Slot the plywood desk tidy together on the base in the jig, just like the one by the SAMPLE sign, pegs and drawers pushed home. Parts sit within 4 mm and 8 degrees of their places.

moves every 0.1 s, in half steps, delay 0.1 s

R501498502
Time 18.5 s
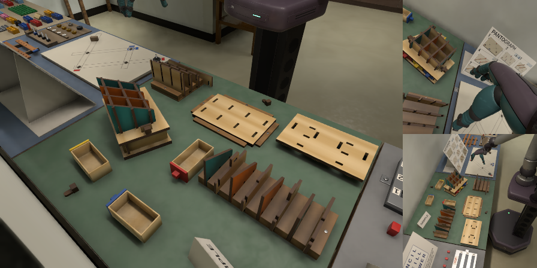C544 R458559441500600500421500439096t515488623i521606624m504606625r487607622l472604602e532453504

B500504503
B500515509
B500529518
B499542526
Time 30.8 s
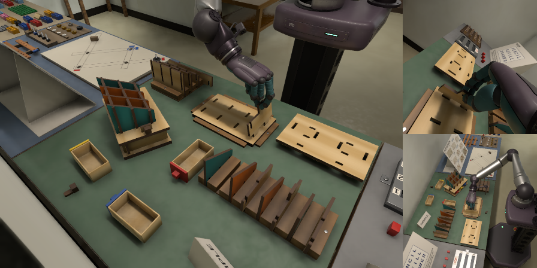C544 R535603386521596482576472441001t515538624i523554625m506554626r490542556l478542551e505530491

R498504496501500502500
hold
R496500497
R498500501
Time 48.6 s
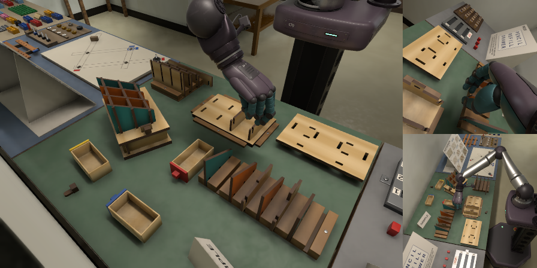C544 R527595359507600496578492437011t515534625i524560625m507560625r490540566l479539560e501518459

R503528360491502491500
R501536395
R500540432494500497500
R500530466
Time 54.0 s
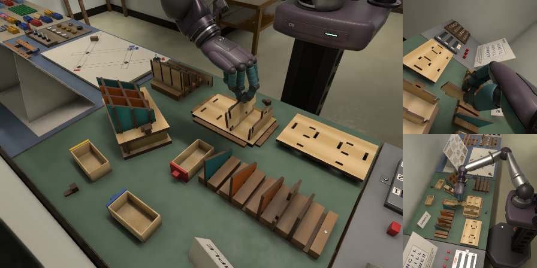C544 R519584371519597484575475439001t514540624i524556625m506556625r490543556l478542551e502524479

R473564650493500490500
R478582629494500492500
R483592604496500493500
R489584569
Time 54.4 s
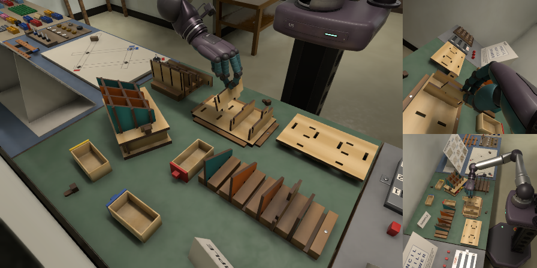C544 R515592393524595480573469439001t514540624i524556625m506556625r490543556l478542551e509533500

R494568540
R499542519500498500500
hold
hold
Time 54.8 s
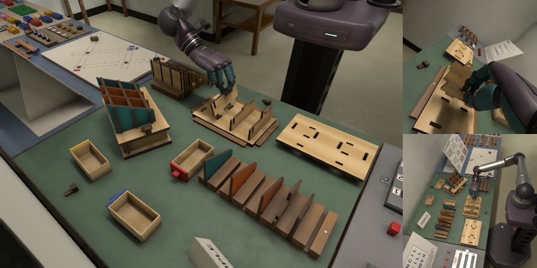C544 R513605404526594478572466440001t514540624i524556625m506556625r490543556l478542551e512539505

R503502501
hold
hold
hold
hold
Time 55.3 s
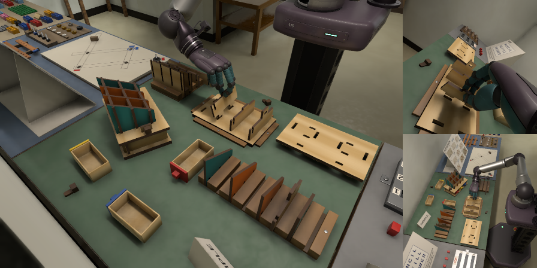C544 R513606405526594479573466440001t514540624i524556625m506556625r490543556l478542551e512540505

hold
R504498498
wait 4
R503506501499504503500
R504512503501506506500
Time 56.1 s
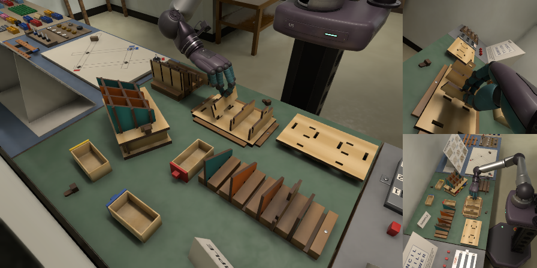C544 R513606404526594479573466440001t514540624i524556625m506556625r490543556l478542551e512540505

R504514503501506506500
R503512501500504504500
R499508498
R498504496
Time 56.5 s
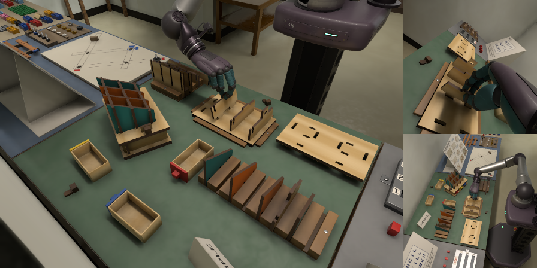C544 R513608405523595478572468438001t514540624i524556625m506556625r490543556l478542551e513540506

R497502495
R498500496
R498500501
R498500505
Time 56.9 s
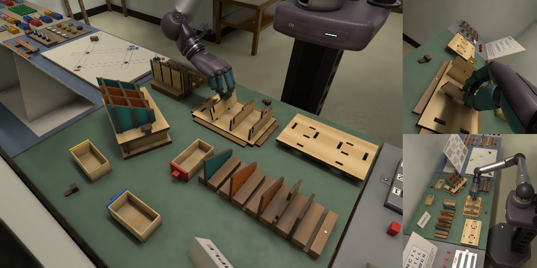C544 R513609404523595478572468438001t514540624i524556625m506556625r490543556l478542551e512540506

R496502509
R496500509501500502500
R500500504506500506500
R508498498509500513500
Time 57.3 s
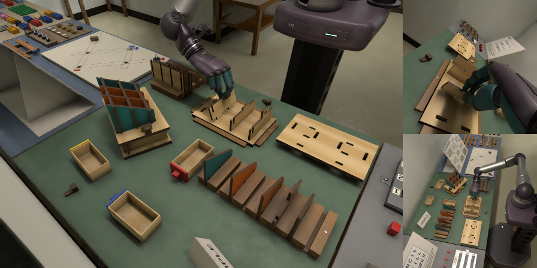C544 R512609405522595478572469438001t514540624i524556625m506556625r490543556l478542551e513540506

R519498488517500520500e490452481
R525498482521500527500
R521498484518500522500
Rt500513495m500493497
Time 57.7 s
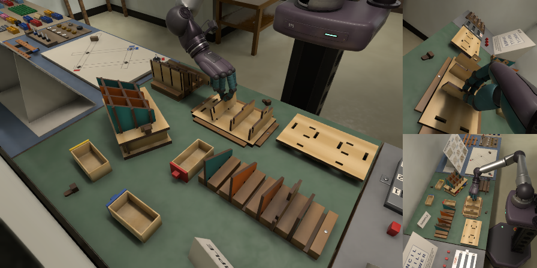C544 R514609404512598487575482436001t514540624i524556625m506556625r490543556l478542551e512534504

hold
hold
R503500501
hold
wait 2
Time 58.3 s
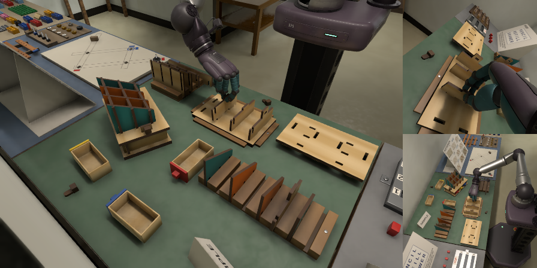C544 R514609403508599490575487435001t514539624i524556625m506556625r490543556l478542551e511529502

R504502498503500505500
R507504496506500508500
R511508494508500511500
R511508494509502513500t501510497i499496499m500495498
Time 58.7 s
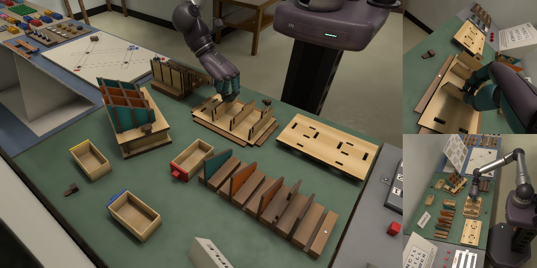C544 R514610403506599491575489435001t514539624i524556625m506556625r490543556l478542551e510528501

R507506496507502510500t500503499i500499500m500498499
Rt500499500i500501500m500501500
Rt500497500i500503500m500503500
Rt500497500i500504500m500504500
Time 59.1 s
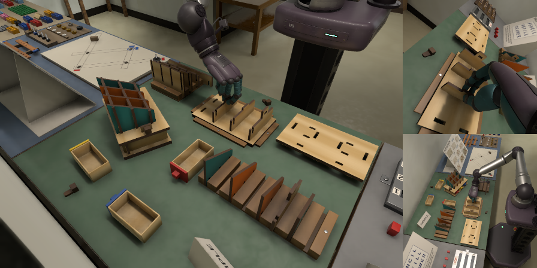C544 R515611402501600496575497434004t514538625i524557625m506557625r490543556l478542551e510524498

hold
R502498499t500497500i500501500m500501500r500498502l500499502
Rt501497500r500499504l500499503
Rt501498500r500498507l501498506
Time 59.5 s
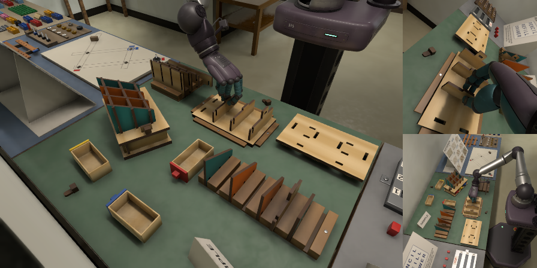C544 R515611402501600496575497434010t514535625i524560625m507560625r490542557l478541552e510524498

Rl501499504
Rr500500504l500500503
Ri500501501r500500502l500500502
Rr500500502
hold
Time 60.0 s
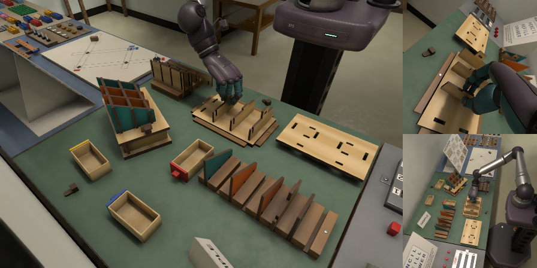C544 R515611402501600496575497434012t515533625i524560626m507560625r490541564l478540558e510524498

Rr500500502l501500501
R503496501r500499501
R503484501
R504468495l500499501
R511456474
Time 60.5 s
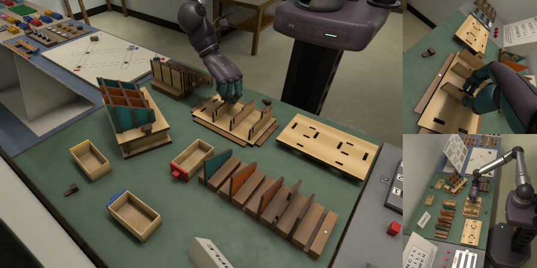C544 R515610402501600496575497434012t515533625i524561626m507560625r490540566l479540559e510524498

R518450445
R530450407503498501500
R539452377e463476391
R547458358503498501500
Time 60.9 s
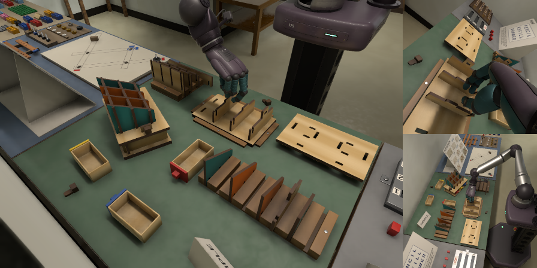C544 R517603395501600496575497434012t515533625i524561626m507560625r490540566l479539560e508519493

R551462349
R551468344500498500500
R553472343500498500500
R553476343
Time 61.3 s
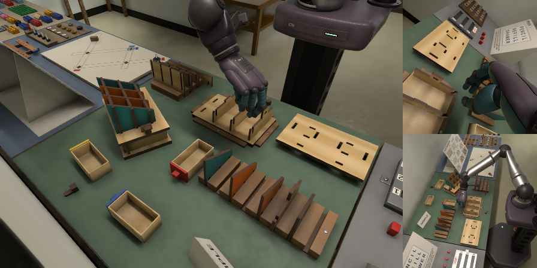C544 R525597369501600498576498435012t515533625i524561626m507560625r490540566l479539560e503516471

R554480340501498502500e505506342
R554486340501498502500
R552492341501498502500
R549500352
